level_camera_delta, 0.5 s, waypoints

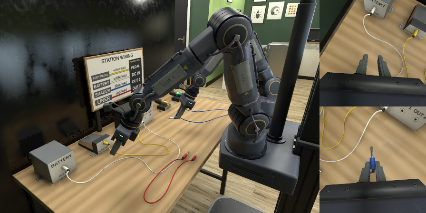R 96 481 991, -46 89 -7, -14 1 99, 12. L -164 423 605, -47 88 9, 18 0 98, 24. Base. Camera 1398, 0 39 92, 100 1 0

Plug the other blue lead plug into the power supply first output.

R413510525501566500488 L500500500 B500500500
